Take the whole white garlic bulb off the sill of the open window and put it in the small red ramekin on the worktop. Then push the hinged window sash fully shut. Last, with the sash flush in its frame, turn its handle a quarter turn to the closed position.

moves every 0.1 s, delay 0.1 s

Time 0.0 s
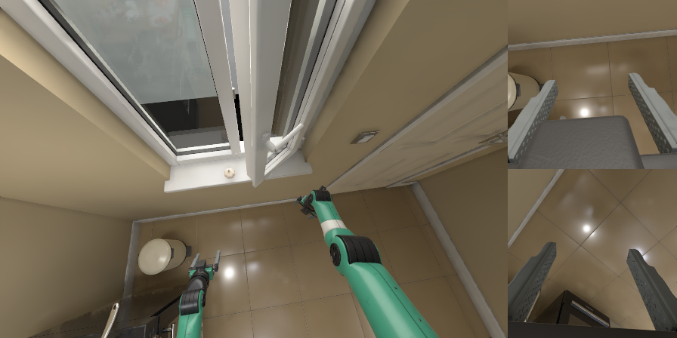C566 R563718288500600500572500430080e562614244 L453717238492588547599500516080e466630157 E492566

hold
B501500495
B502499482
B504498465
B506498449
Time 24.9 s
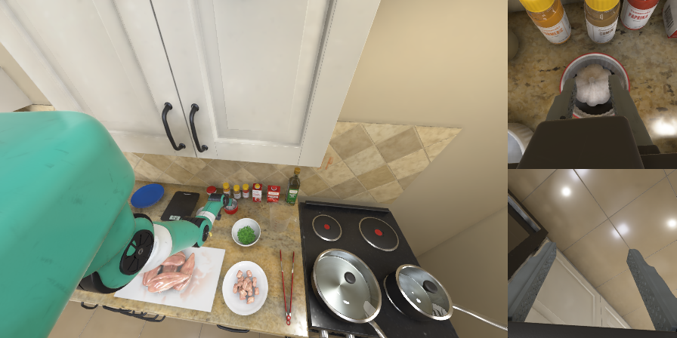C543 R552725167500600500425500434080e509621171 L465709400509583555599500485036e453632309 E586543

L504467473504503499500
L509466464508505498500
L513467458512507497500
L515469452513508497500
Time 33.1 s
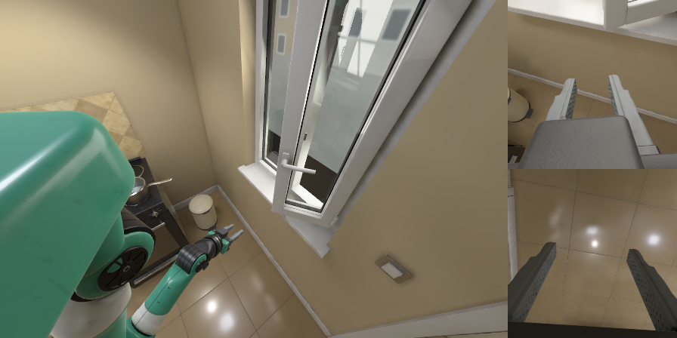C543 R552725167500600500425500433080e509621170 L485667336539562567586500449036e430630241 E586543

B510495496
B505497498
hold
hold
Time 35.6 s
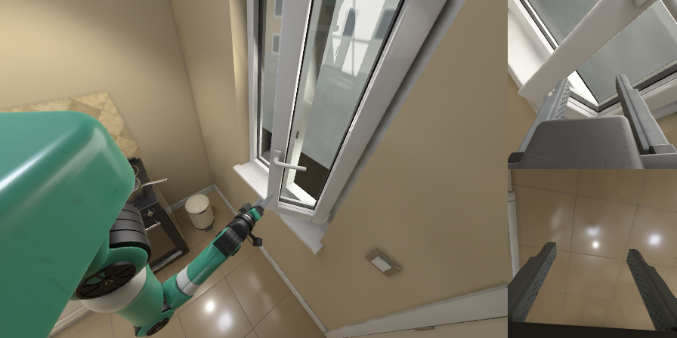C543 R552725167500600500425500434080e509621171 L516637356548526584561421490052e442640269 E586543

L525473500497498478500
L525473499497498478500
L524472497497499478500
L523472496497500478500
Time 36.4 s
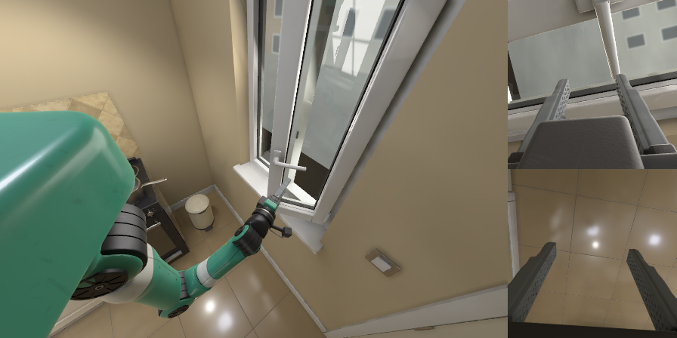C543 R552725167500600500425500434080e509621171 L533617355553504585511401498052e453640277 E586543

L509489497498501491500
L505494498
L502498499500500498500
hold
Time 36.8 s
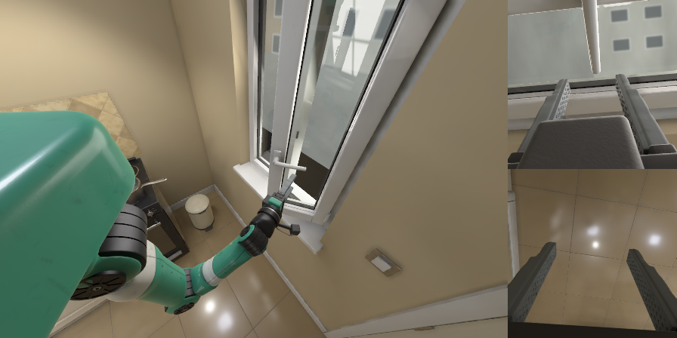C543 R552725167500600500425500434080e509621171 L537614354554500584500400500052e454640277 E586543

hold
hold
L503500504
L506499510
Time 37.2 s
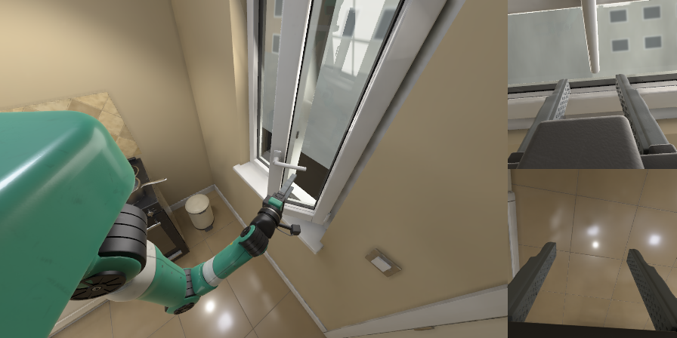C543 R552725167500600500425500434080e509621171 L537614354554500584500400500052e455640278 E586543

L513499519
L518499527
L522499532
L522500533
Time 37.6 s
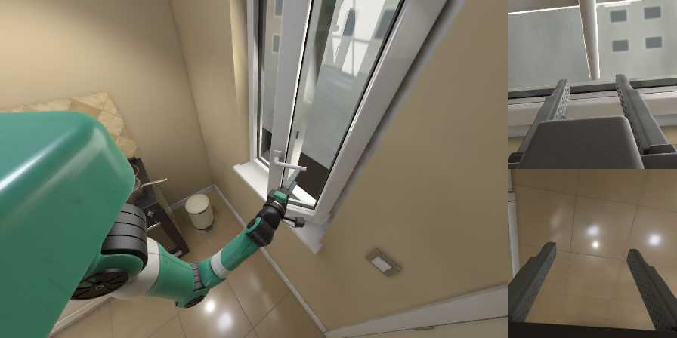C543 R552725167500600500425500434080e509621171 L543613363553500584500400500052e462639282 E586543

L519500529
L516500523
L510500515
L507500509
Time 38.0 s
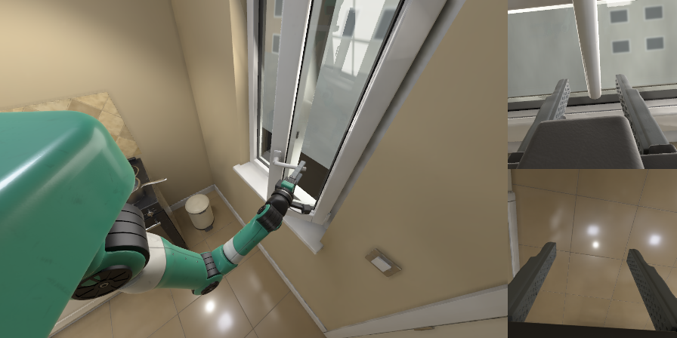C543 R552725167500600500425500434080e509621171 L548613372553500585500400500052e469637288 E586543

hold
hold
L500500500
L500500500500500500460
L500500500500500500460
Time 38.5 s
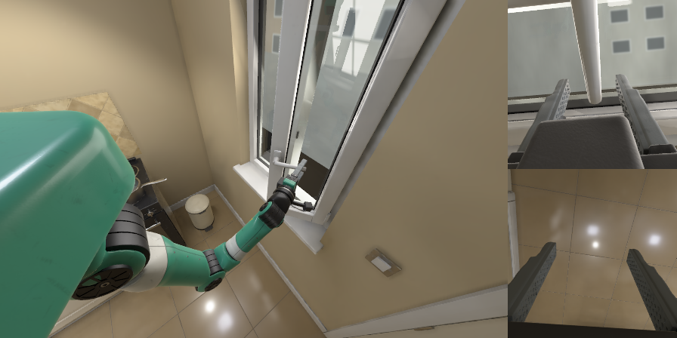C543 R552725167500600500425500434080e509621171 L549613373554500584500400500052e470636289 E586543

L500500500500500500460
L500500500500500500466
hold
hold
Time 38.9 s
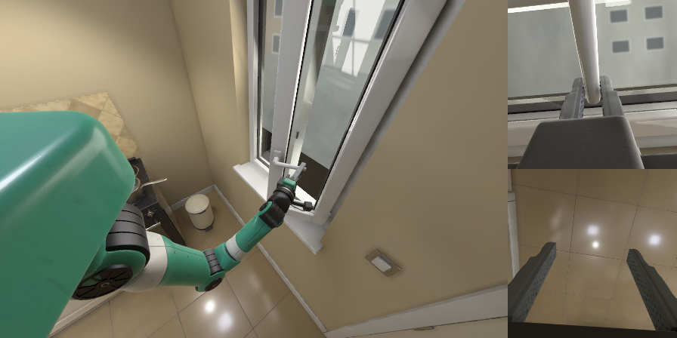C543 R552725167500600500425500434080e509621171 L549613373554500584500400500017e470636289 E586543

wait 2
L500502502500502500500
L501502505500503500500
L502502511500507500500
L504502515500510500500
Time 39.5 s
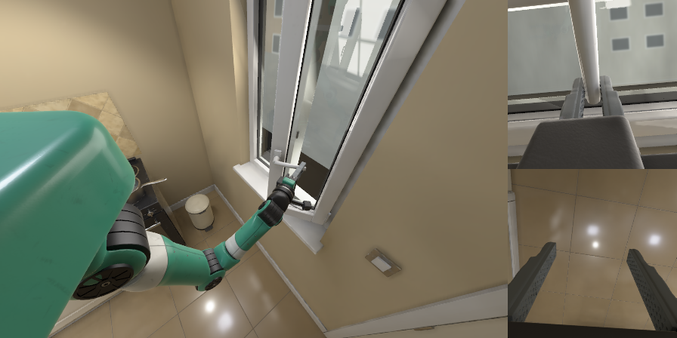C543 R552725167500600500425500434080e509621171 L550613375559500581500400500017e469636290 E586543

L505503519499512501500
L507503521499513500500
L508503523499513500500
L509503523499513500500
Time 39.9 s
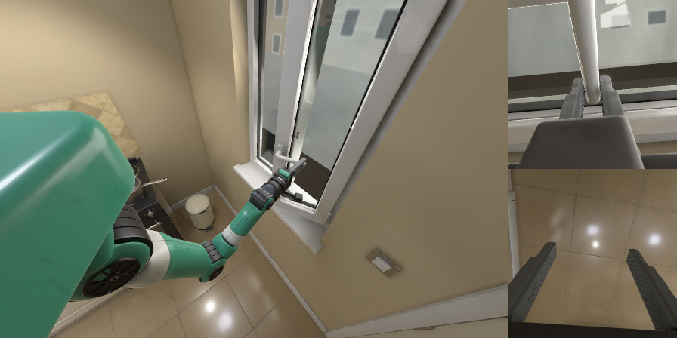C543 R552725167500600500425500434080e509621171 L552613383573499569500400499017e469634296 E586543

L510503523499513501500
L511503522499513501500
L512503521499513501500
L512503520500512501500
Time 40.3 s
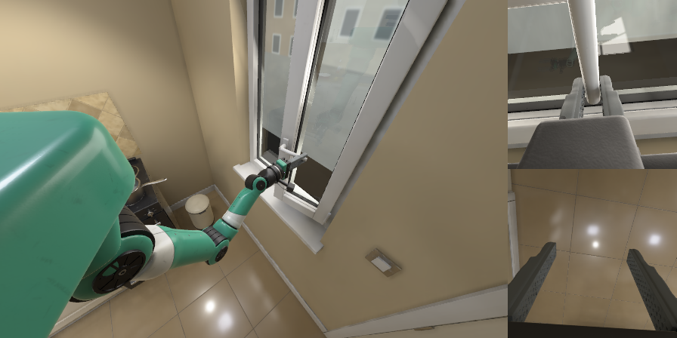C543 R552725167500600500425500433080e509621171 L555613390583500556500400500017e471630307 E586543

L511503517500510501500
L510503515500508501500
L509502512499506501500
L509502511499505501500
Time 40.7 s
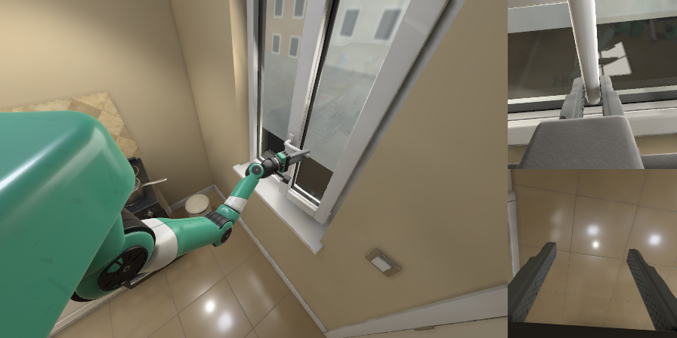C543 R552725167500600500425500434080e509621171 L559613395590500543500400500017e473624316 E586543

L508502509500504501500
L507502508500503500500
L505502506500502500500
L504502505
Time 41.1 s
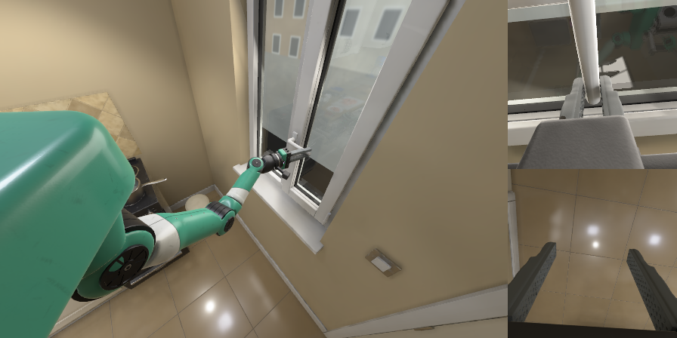C543 R552725167500600500425500434080e509621171 L561613398592499538499400500017e474619321 E586543

hold
hold
L502502503
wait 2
L501502502500500501500
L501502502501500502500
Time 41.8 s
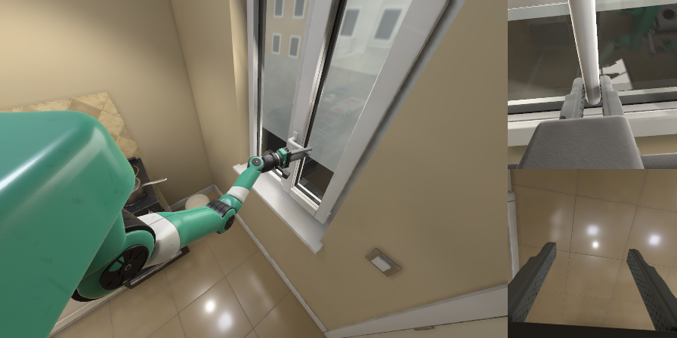C543 R552725167500600500425500434080e509621171 L561613398592499539499400500017e474619321 E586543

L500504501503500504500
L500507501506500506500
L499511500511500509500
L499516501515499512500
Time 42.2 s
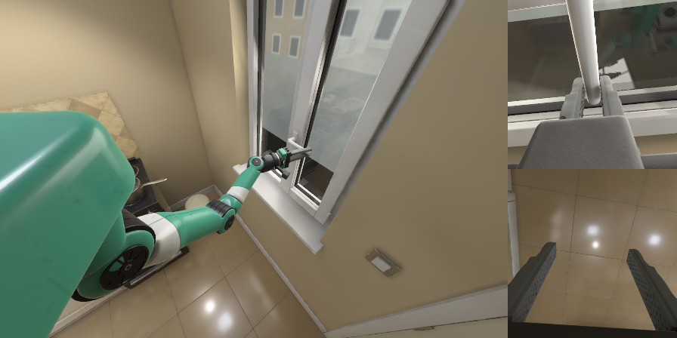C543 R552725167500600500425500434080e509621171 L561613398592500538502400495017e474619321 E586543

L498521501518499515500
L498525502519499517500
L497526503519499518500
L496526504519499518500
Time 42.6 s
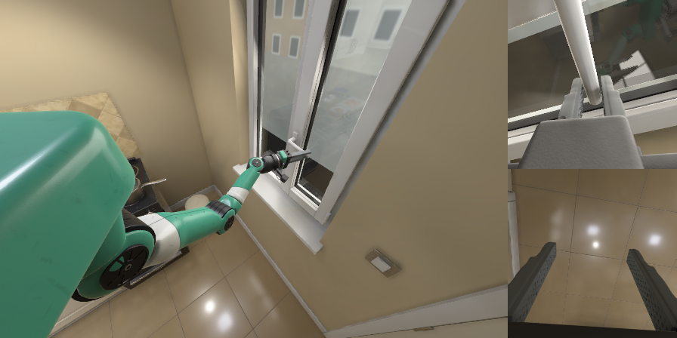C543 R552725167500600500425500434080e509621171 L561617398592505539516404475019e474620321 E586543

L495526505519499517500
L494527507519499517500
L493527508519499517500
L492526509519499518500
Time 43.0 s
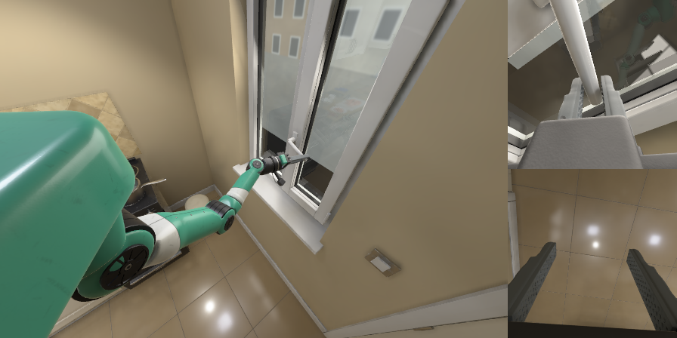C543 R552725167500600500425500434080e509621171 L559624400590512542532417454019e474620321 E586543

L491525511518499517500
L490525512518498517500
L489524513519498517500
L488523515519498517500
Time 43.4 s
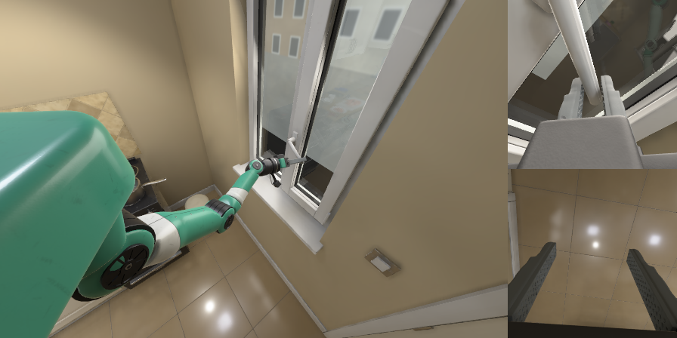C543 R552725167500600500425500434080e509621171 L558630403588517544543432440019e474619322 E586543

L487522516519498517500
L486520517518498517500
L485518518518498516500
L485517518519498516500
